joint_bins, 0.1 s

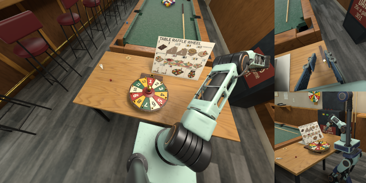R joints 21 73 -48 53 88 54 104, 714 -435 78, 61 -3 -79, -5 -100 0, 36. Torso joints 339. Base. Camera -14 151 660, 50 12 -86, 24 -97 0

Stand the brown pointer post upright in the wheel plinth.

131 131 130 123 130 127 125 66 128 128 128 128
